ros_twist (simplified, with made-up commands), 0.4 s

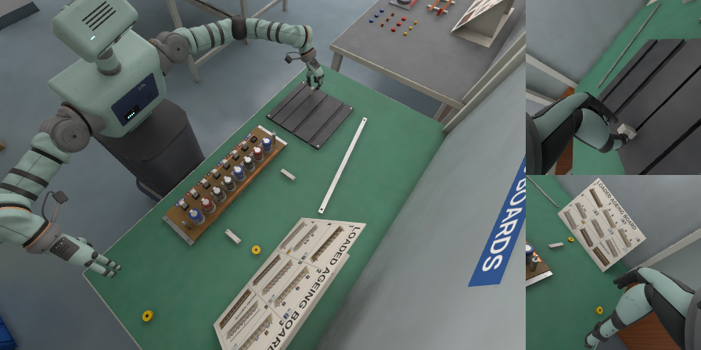R 501 -420 231, 0 0 -100, 100 0 0, 81, tips 13 -10 103, 18 89 104, 3 90 105. L 595 521 57, 0 0 -100, -99 12 0, 13, tips 13 -21 104, 13 -57 105, 6 -36 62. Base. Camera 892 -281 832, -28 37 -89, 84 55 -3

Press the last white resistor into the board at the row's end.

right_twist: {linear: {x: 0.000, y: 0.000, z: 0.000}, angular: {x: 0.00, y: 0.00, z: 0.00}}
right_gripper: {position: 0.081}
right_thumb: {thumb_x: 0.000, thumb_y: 0.000, thumb_z: 0.000}
right_index: {index_x: 0.000, index_y: 0.000, index_z: 0.000}
right_middle: {middle_x: 0.000, middle_y: 0.000, middle_z: 0.000}
left_twist: {linear: {x: 0.000, y: 0.000, z: -0.033}, angular: {x: 0.00, y: 0.00, z: 0.00}}
left_gripper: {position: 0.013}
left_thumb: {thumb_x: 0.000, thumb_y: 0.000, thumb_z: 0.000}
left_index: {index_x: 0.000, index_y: 0.000, index_z: 0.000}
left_middle: {middle_x: 0.000, middle_y: 0.000, middle_z: 0.000}
cmd_vel: {linear: {x: 0.000, y: 0.000}, angular: {z: 0.000}}
